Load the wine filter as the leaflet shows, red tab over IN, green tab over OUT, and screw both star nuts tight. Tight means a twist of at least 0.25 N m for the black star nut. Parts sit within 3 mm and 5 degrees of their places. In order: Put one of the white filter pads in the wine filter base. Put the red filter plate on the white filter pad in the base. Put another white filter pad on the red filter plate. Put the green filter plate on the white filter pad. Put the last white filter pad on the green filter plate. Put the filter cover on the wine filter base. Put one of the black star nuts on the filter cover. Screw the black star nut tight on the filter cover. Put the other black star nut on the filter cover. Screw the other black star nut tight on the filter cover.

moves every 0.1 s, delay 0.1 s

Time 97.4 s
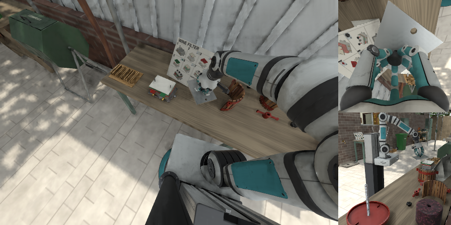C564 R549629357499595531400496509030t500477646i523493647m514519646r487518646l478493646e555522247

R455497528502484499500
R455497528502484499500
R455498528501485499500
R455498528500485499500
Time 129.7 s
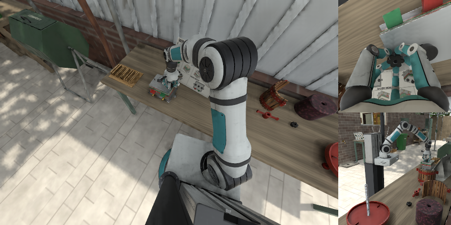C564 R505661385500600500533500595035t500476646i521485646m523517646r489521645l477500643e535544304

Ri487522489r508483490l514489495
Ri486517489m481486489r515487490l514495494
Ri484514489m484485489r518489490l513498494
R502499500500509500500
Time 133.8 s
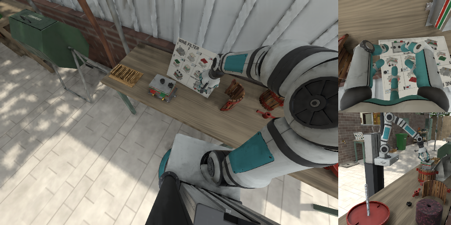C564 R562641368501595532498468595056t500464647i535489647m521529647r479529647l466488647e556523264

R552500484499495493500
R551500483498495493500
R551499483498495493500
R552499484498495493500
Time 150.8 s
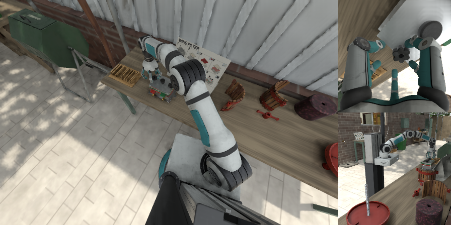C564 R470659404500600499440499420077t500453647i546485646m527538647r473538647l456486647e518570318

R489499485501499500500
R483499485501498500500
R478499491500498500500i497504500
R478499502500498500500i494505500
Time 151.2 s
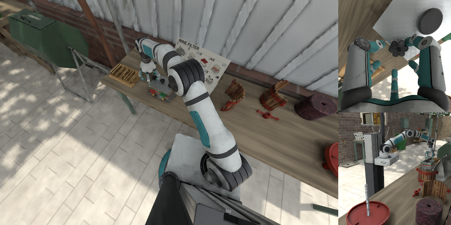C564 R464659400500600500442500419078t500453647i551482647m527538647r472538647l456486647e514570316

R481499510500498501500i490504499
R489499517500498501500i488502499
R499499521500497500500i489500499
R511500519501497500500i491494500
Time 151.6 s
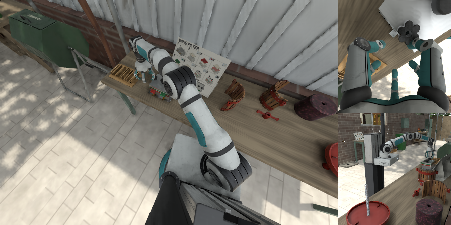C564 R458658405500600499444499417078t500453647i545493646m527538647r472538647l456486647e511584321

R519500513501497501500i496492500
R522500504i501490501
R523501495500498500500i506491502
R518500485500497500500i510494502
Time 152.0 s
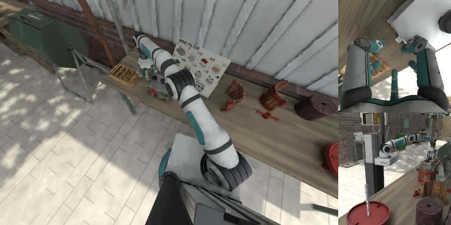C564 R464659410500600500446500416078t500453647i533486644m527538647r472538647l456486647e515580321

R511500478i513496503
R501499475500498501500i512498502
R492499476500498500500i509502501
R484499483500498500500i505505500
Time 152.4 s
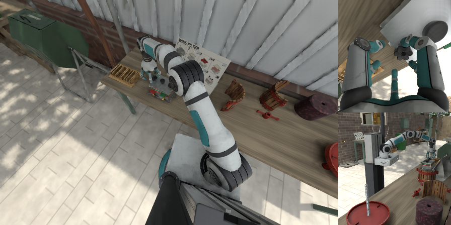C564 R468659403500600500449500414078t500453647i544476647m527538647r472538647l456486647e516570317

R479499492500498500500i501507500
R478500502i495509500
R481499511500498501500i489510499
R490499518i484508499
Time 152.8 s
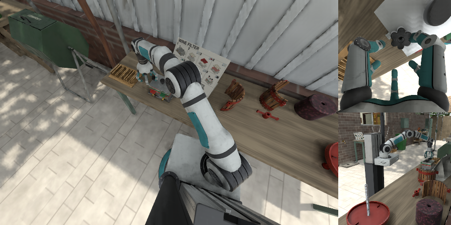C564 R460659400501600500452500412078t500453647i560482647m527538647r472538647l456486647e513572316

R500499521500497501500i484505498
R511499519501497500500i485498498
R519500514501497500500i491493500
R523500503501497501500i498491501
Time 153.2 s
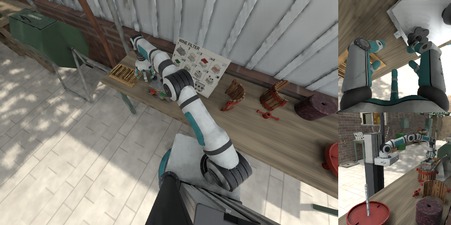C564 R459659407500600499454499411078t500453647i541498644m527538647r472538647l456486647e512584321

R523501494500497501500i505491503
R519501484500497500500i510490504
R511501477i515493504
R500501474500498500500i518498504
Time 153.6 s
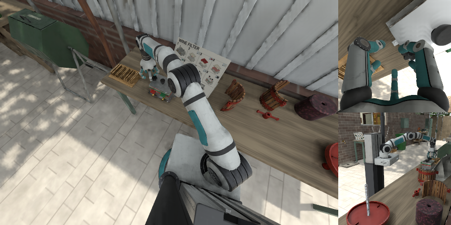C564 R467659406500600500458500409078t500453647i530483643m527538647r472538647l456486647e516574319

R491500476i514502502
R490500484500499500500i508506501
R495499492i501508500
Ri497506500
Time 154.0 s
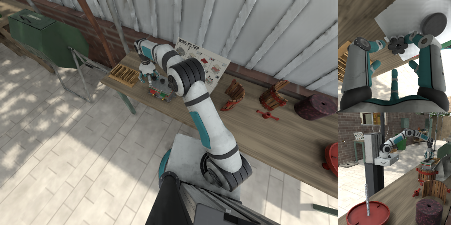C564 R465659398500600500460500408078t500453647i552477647m527538647r472538647l456486647e516567314

Ri495507499
Ri493506499
Ri492506499
R497499499i491505499
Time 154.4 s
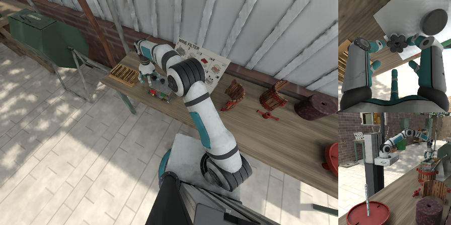C564 R465659398500600500460500408078t500453647i552484647m527538647r472538647l456486647e515566314

R488499499500499501500i491503499
R481499501500498501500i490502499
R481499509500497500500i489501499
R488499516i489500499
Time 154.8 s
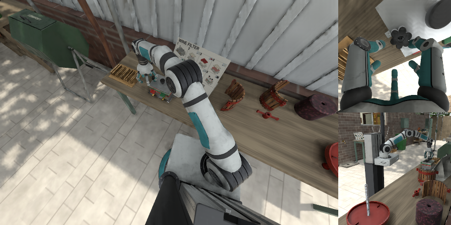C564 R460659398500600500461499408078t500453647i550490647m527538647r472538647l456486647e513569315

R498500520500498500500i491495499
R508500519500497500500i494493499
R517500514i499491500
R522500507501497501500i503492501
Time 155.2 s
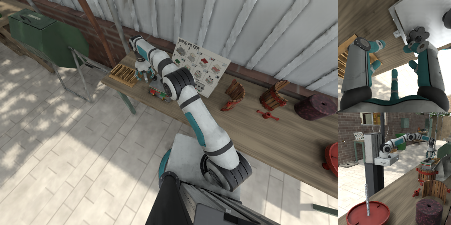C564 R459659406500600499464499407078t500453647i535491644m527538647r472538647l456486647e512582320

R523500497i507492502
R521501488500498500500i510495503
R514501479500498500500i512496503
R505500475500498500500i513501503
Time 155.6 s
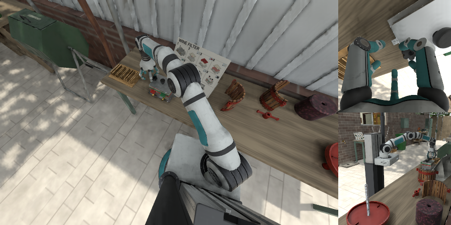C564 R467659405500600500467500406078t500453647i537479645m527538647r472538647l456486647e516571317

R495499475500498500500i510505502
R486500481499498500500i506508501
R480500490499498500500i500509500
R479500499500498500500i494508499
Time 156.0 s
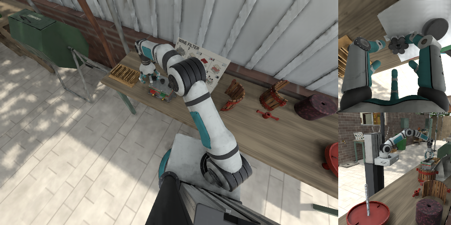C564 R465659397500600500470500405078t500453647i553478648m527538647r472538647l456486647e515566314

R482499509500498500500i489506498
R488499516500498500500i485503498
R498500520500497501500i485497498
R508500520501497501500i488492499
